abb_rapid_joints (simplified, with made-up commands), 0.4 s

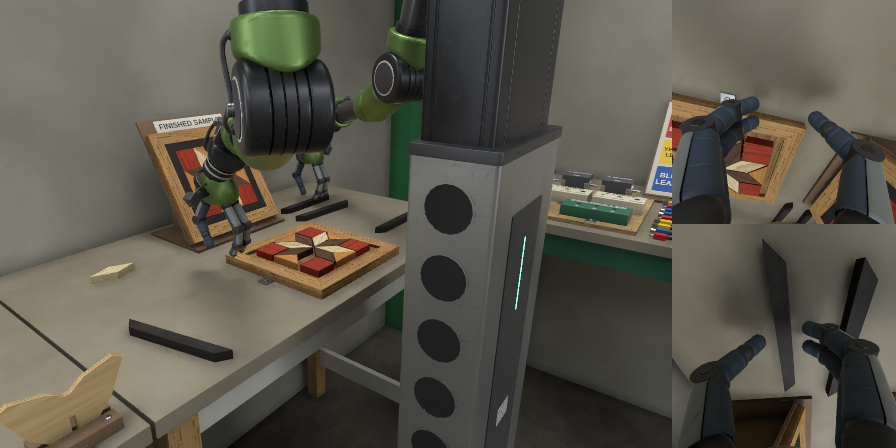R joints 22 10 68 21 -41 147, 547 -385 41, 0 0 -100, -100 1 0, 40, tips 0 -29 145, 12 28 147, -12 28 147. L joints -33 -17 100 -30 -56 -127, 371 84 69, -1 -2 -100, 99 15 -1, 54, tips 0 36 145, 12 -35 147, -12 -35 147. Torso joints 838. Base. Camera -352 642 426, 58 -74 -34, -79 -61 -1
T_ROB_R: MoveAbsJ [22.4,9.8,67.7,20.9,-41.5,147.0], v10, fine, tool0;
T_ROB_R: g_MoveTo 40.0;
T_ROB_R: Set_thumb [0.0,-29.1,145.4];
T_ROB_R: Set_index [11.5,28.0,147.1];
T_ROB_R: Set_middle [-11.5,27.9,146.8];
T_ROB_L: MoveAbsJ [-32.9,-16.6,100.2,-30.0,-55.7,-127.0], v10, fine, tool0;
T_ROB_L: g_MoveTo 54.2;
T_ROB_L: Set_thumb [0.0,36.1,145.4];
T_ROB_L: Set_index [11.5,-35.0,146.7];
T_ROB_L: Set_middle [-11.5,-35.4,146.7];
Set_torso [837.5];
Set_base [0.0,0.0,0.0];

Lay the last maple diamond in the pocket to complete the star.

T_ROB_R: g_MoveTo 40.6;
T_ROB_R: Set_thumb [0.0,-28.8,145.4];
T_ROB_R: Set_index [11.5,28.4,147.0];
T_ROB_R: Set_middle [-11.5,27.4,146.7];
T_ROB_L: MoveAbsJ [-14.5,-7.3,92.1,-23.1,-51.3,-141.7], v300, fine, tool0;
T_ROB_L: g_MoveTo 54.5;
T_ROB_L: Set_thumb [0.0,35.7,145.5];
T_ROB_L: Set_index [11.5,-35.7,146.7];
T_ROB_L: Set_middle [-11.5,-35.7,146.8];
Set_base [-0.2,-0.1,0.0];
